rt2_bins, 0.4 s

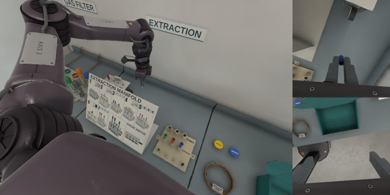R 351 -486 478, 0 0 -100, 0 -100 0, 110. L 510 353 213, 0 -1 -100, 92 39 0, 10. Base. Head 36 52. Camera 116 44 726, 50 36 -79, 59 -81 0

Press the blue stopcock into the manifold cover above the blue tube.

0 128 129 128 128 128 128 0 119 216 119 128 127 129 255 128 128 128 128 128
